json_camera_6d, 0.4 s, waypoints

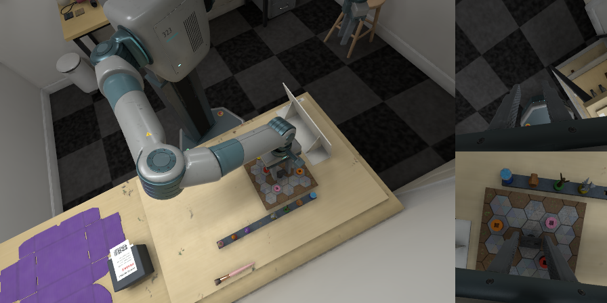R 208 85 805, 22 55 81, -90 43 -4, 48. L 513 -509 925, 14 39 91, 1 92 -39, 42. Base. Camera 1700, -14 -38 -91
{"right": {"position": [0.208, 0.085, 0.805], "rotation": [0.370, 0.720, -0.587, -0.902, 0.429, -0.043], "gripper": 0.048}, "left": {"position": [0.513, -0.509, 0.925], "rotation": [0.990, -0.061, -0.125, 0.007, 0.919, -0.393], "gripper": 0.042}, "base": [0.000, 0.000, 0.000]}

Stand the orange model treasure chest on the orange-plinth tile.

{"right": {"position": [0.232, 0.119, 0.758], "rotation": [0.378, 0.716, -0.586, -0.899, 0.436, -0.046], "gripper": 0.048}, "left": {"position": [0.513, -0.509, 0.925], "rotation": [0.990, -0.061, -0.125, 0.007, 0.919, -0.393], "gripper": 0.042}, "base": [0.000, 0.000, 0.000]}
